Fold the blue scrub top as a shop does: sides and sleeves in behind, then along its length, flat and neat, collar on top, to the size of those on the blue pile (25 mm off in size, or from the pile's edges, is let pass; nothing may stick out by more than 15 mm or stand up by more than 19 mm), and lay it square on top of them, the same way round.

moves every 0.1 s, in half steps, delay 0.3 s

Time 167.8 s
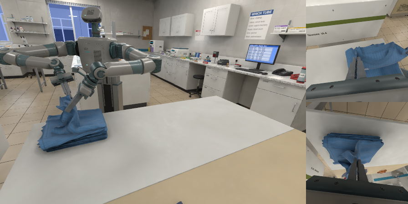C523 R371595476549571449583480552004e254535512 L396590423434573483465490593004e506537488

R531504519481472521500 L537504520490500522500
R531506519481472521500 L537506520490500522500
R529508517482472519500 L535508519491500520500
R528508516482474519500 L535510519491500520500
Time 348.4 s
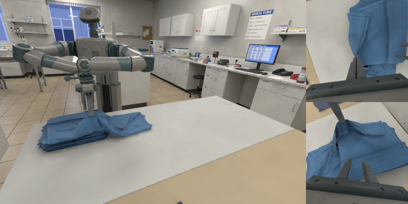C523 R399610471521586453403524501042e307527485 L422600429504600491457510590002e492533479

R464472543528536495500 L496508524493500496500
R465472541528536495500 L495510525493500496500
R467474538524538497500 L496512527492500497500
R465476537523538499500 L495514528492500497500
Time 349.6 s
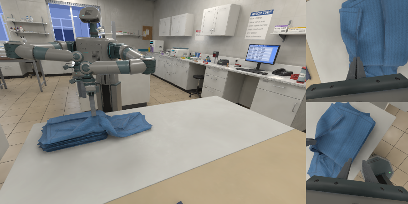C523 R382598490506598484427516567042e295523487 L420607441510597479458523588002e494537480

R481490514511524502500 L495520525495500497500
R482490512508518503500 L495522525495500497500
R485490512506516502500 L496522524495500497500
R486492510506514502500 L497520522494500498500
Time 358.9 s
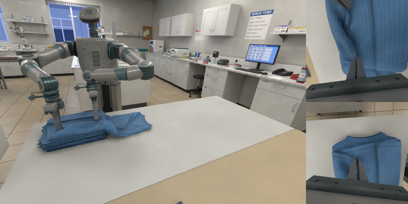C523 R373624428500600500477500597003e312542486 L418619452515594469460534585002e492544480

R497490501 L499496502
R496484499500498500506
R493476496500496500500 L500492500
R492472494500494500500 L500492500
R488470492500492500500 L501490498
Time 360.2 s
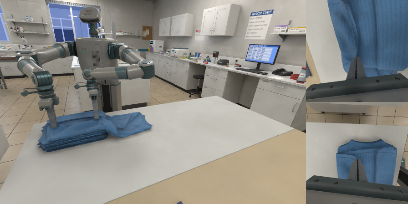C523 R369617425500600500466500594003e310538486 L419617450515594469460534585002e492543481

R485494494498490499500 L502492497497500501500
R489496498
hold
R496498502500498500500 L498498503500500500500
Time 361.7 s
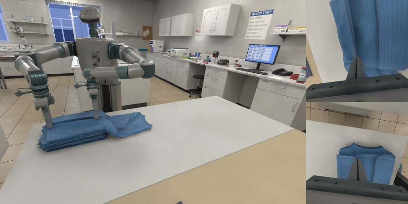C523 R366617423500600500457500590003e308538486 L420616449514594469460534585002e493543481

R497518508 L500516500
R497514505 L500514500
R497508505 L499508502501500498500
hold
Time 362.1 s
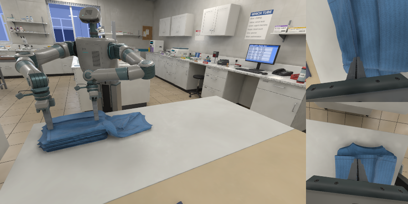C523 R365620424500600500457500590003e308540486 L420619449514594469459534585002e493544481

R498500503
hold
hold
hold
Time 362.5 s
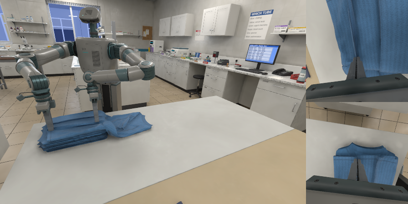C523 R365622424500600500457500590003e308540486 L420621448515594469460534585002e493545481

R497498505496500499527 L497498505497500501528
R494498508492500497500 L496498509496500499500
R492496512487500494500 L494498513
R492496516486500493500 L492496516494500498500
R492496519486500493500 L489496519
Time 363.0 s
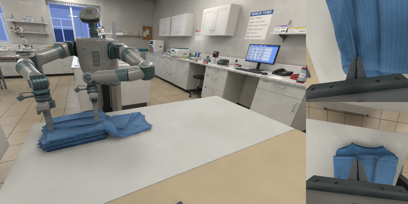C523 R365622424500600499457501590029e306540486 L420621449515594469460534585029e493545481

R491498520487500494500 L487498523497500498500
R489498524489500495500 L488496525
R488496528489500495500 L488494525
R488494528491496496500 L490492522500498500500
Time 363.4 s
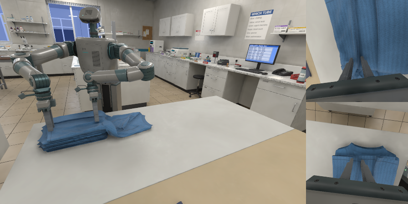C523 R364622426503600492457509590030e299540487 L419621451515593467460537584030e492546481

R489490527492492497500e466492508 L493488517501494503500
R491482523496488499500 L497480512503490507500
R495472521497484501500 L500472507504486508500
R500462522499480502500 L502464504506484509500
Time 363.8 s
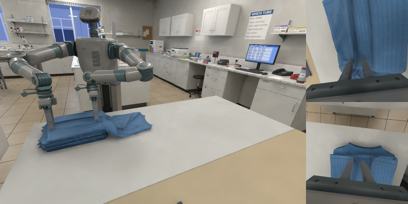C523 R362621430506599485457516589030e289540490 L417620455516593466460537584030e490547480

R501454520498478503500 L503460502506482509500
R501450520499476504500 L503458502506482509500
R504452522499476504500 L502460504506478509500
R508456527499470504500 L504460501507472512500e511478502
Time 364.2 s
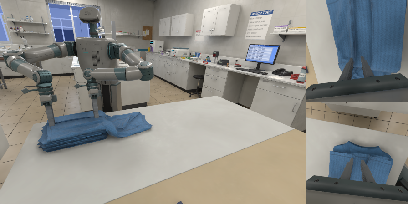C523 R362617433507598484449518584030e286536490 L417616455514594470452533581030e492545481

R516458533497464505500 L508462498508464513500
R523460540498460506500 L514462493510458514500
R532458546497458508500 L517464490511456512500
R540460551497458508500 L520464485511454512500
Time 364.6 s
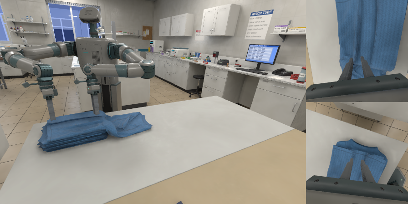C523 R363610437507598484436517575030e285531490 L418610455512596475440527575030e494541481

R547462556497456508500 L522466481510454514500
R552464559498456506500 L525468481510454514500
R554466559498458506500 L525470481510456514500
R558472557497458505500 L522474481510456514500
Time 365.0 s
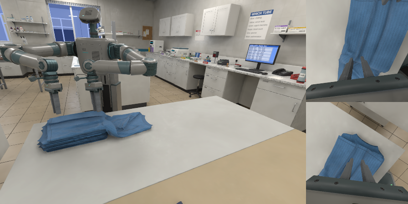C523 R369604444507598484420515558030e287526489 L421604453510598484421518559030e497539483

R559476552497458505500 L522476481511456512500
R559482548497458505500 L520480485510456510500
R559486545498458506500 L516482487512456508500
R561488542497460508500 L514484490511458505500
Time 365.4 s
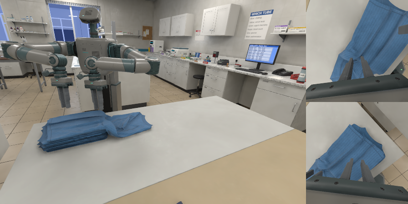C523 R378598452507598484408513537030e293523488 L425600450505600492408508537030e501538486

R562490540497460508500 L513486492511460505500
R565490537496460507500 L513488492511460502500
R563492536497462505500 L513488495511460502500
R566492535497462505500 L512488493511462502500e498494499
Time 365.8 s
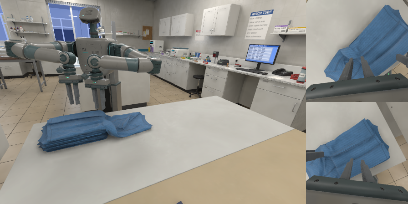C523 R388596459507598484401509514030e301521486 L428597447502600499401502514030e502537486

R567492533498464506500 L511488495511462502500e498494499
R568494532498464506500 L509490494511464502500e498496499
R567496529497464505500 L509492494511464502500e500500500
R567496526498466503500 L509494494511466502500e500502500
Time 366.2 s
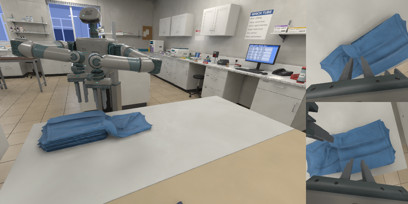C523 R399595464507598484401506492030e311519485 L431596446500600506400500492030e503536487

R567494526498468503500 L508494496511468502500
R565496525498468503500 L507494497511468502500
R562496523498470503500 L506496499509470501500
R545498516498480503500 L503498499506478502500
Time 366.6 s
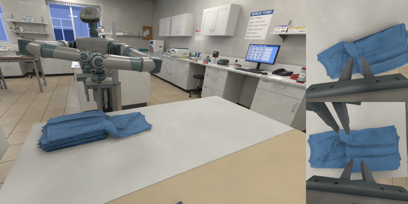C523 R410595469507598484404503472030e322518485 L432595444496599512404500472030e503536487

hold
hold
hold
hold
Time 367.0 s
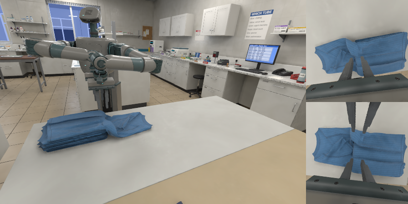C523 R420595472507599484409500458030e331518485 L433595444493599516409500458030e503536487

B498503500
B490513500
B481527500
L507496507 B473538500
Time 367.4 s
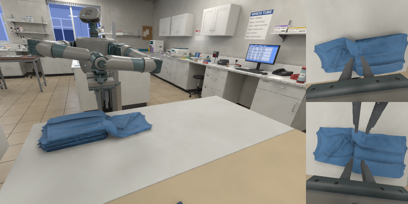C523 R420595472507598484409500458030e331518485 L433595444493598516410500457030e504537487

R510496510 B469543500
B470541501
B476533500
B486520500
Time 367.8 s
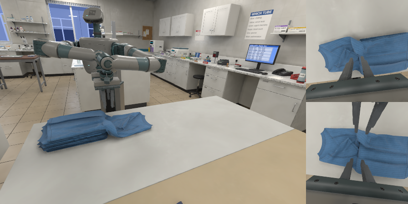C523 R433594478508598484409500458030e347518493 L446595450493599516410500457030e520536495

hold
hold
hold
hold
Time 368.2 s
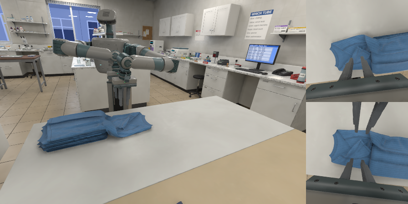C523 R448594485507598484409499458030e357518498 L461595457492598515410500457030e529537500

hold
hold
hold
hold
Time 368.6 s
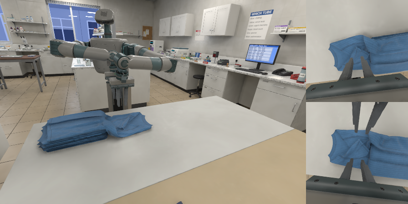C523 R446595484507598484409500458030e357518498 L459595456493598516410500457030e530536500

hold
hold
hold
hold
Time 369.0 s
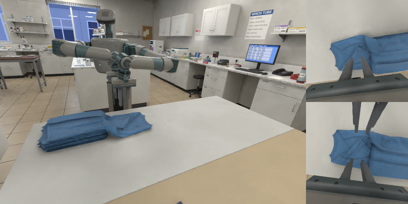C523 R447595484507598484409500458030e357518498 L460595456493598516410500457030e530537500

hold
L508504506498494499500
L518512510499490497500
L531522514498484496500
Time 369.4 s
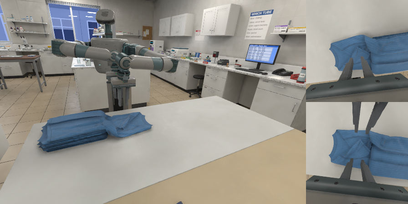C523 R447595485507598484409500458030e357518498 L460595456493598516410500457030e530536500

L541528518498480496500
L547534520496476495500
L550540522497472493500
L552544523496468492500
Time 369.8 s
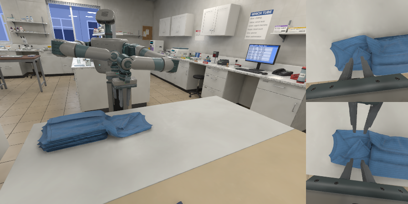C523 R446595484507598484409500458030e357518498 L463597457493599515413501452030e533537503

L555548523496466492500
L555552523496464492500
L556552521495464494500
L557554519495460494500
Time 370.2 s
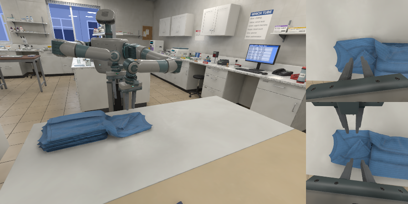C523 R447595484507598484409500458030e357518498 L472604460494599512421503438030e540539510

L557552519493460493500
L555552518493460493500
L551552518493460493500
L541554514492462494500
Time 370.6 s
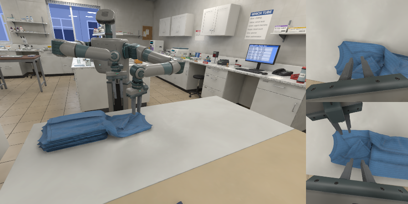C523 R447595484507598484409500458030e357518498 L481613463496600508436503423030e546541517

L534558511493464496500
L522560507493470496500
L513560506495476497500
L504562505497484498500
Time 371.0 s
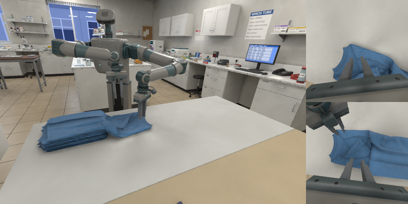C523 R447594484507598484409500458030e357518498 L488621466498600504453502412030e550542522

L501558503
L499542502
hold
hold
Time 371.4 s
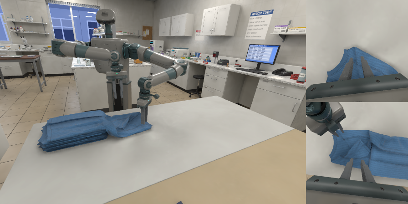C523 R446595484507598484409500458030e357518498 L492633466500600501468500405030e550547524

hold
L498498503
hold
L498500503e496496492
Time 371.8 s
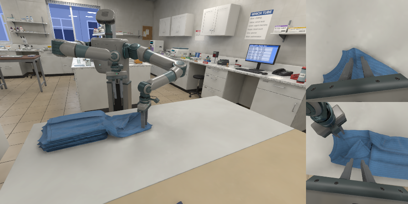C523 R446595484507598484409500458030e357518498 L492637466500600500468500405030e550548524

L499502502
L499504502498500499500
L499508502
L498508503
hold
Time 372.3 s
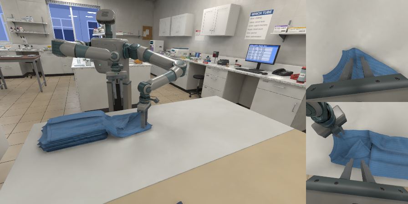C523 R446595484507598484409500458030e357518498 L492637466500600500468500405030e550547524

hold
hold
hold
L499496502500500500497
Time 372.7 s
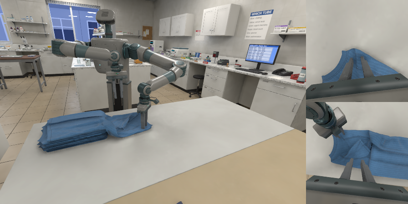C523 R447595484507598484409500458030e357518498 L491639466500600500468500405030e550548524

L498496499
hold
L497498498500500500497
L497498498
L497498498500500500497
hold
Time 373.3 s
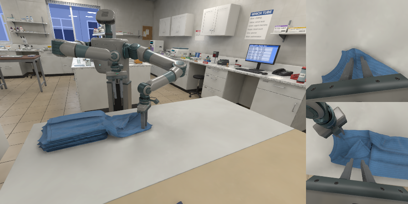C523 R446595484507598484409500458030e357518498 L491639466500600500468500405024e550548524

L499496502500500500497
hold
L499496502500500500497
L499498502
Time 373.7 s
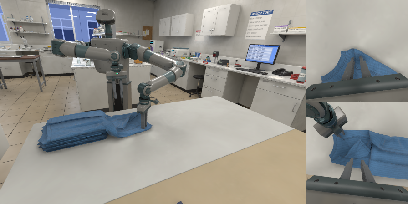C523 R446595484507598484409500458030e357518498 L491639465500600500468500405018e549548523

L499498502500500500497
hold
L498498503500500500497
hold
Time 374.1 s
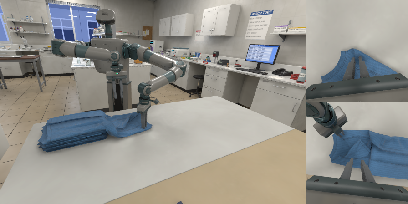C523 R447595484507598484409500458030e357518498 L491639465500600500468500405012e549548523

L498498503500500500497
hold
hold
hold
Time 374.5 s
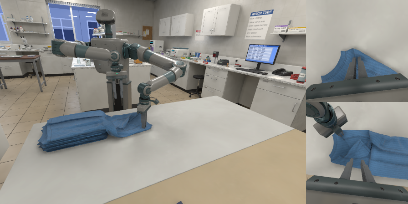C523 R446595484507598484409500458030e357518498 L491639466500600500468500405000e549548523

L499492502500496500534
L498484503498490499500
L495478504498484499500
L494476505498480499500
L493480507500476500500
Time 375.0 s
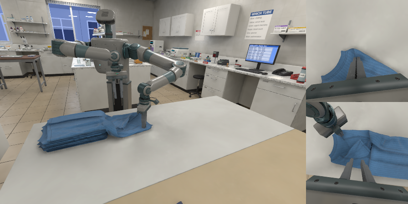C523 R447595484507598484409500458030e357518498 L491638466500600500469500405032e549548523

L492484509500472500500
L488490511498466499500
L485494512498462499500
L482496512497458501500
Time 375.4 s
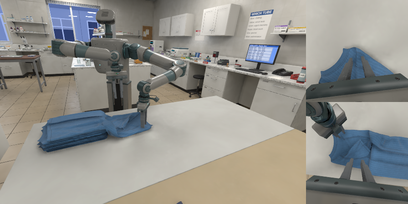C523 R446595484507598484409500458030e357518498 L491635466500600500480500402034e550547524

L481496514497458501500
L481496514496458499500
L481496514497458498500
L482496512498460499500
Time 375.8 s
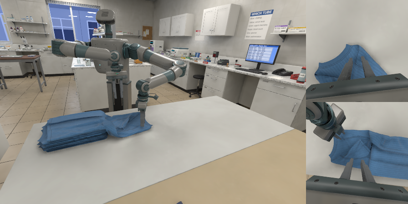C523 R446595484507598484409500458030e357518498 L488634468500600499502499400034e550548524

L485498512498464499500
L488506511497470501500
L488512511497476501500
L489518509497480501500e493528503
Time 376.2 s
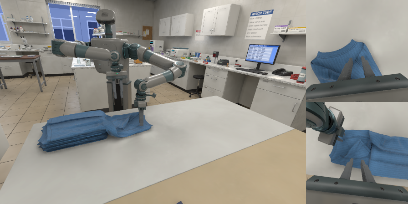C523 R446595484507598484409500458030e357518498 L486634469502600497525497403034e549549523

L491518506498484499500e492546509
L496514507e492546512
hold
hold
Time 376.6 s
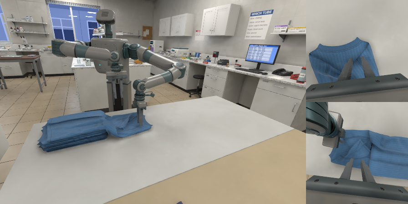C523 R447595484507598484409500458030e357518498 L484636471502600496537496407034e549551524

hold
hold
hold
L499498502
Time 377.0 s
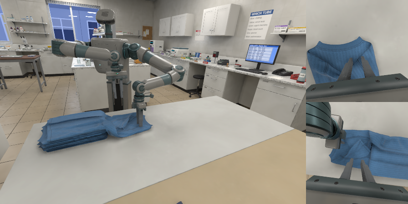C523 R447594484507598484409500458030e357518498 L484638471502600496541495409034e548556525

L499500502
L499502502
L499504502
L499504502
L499504502
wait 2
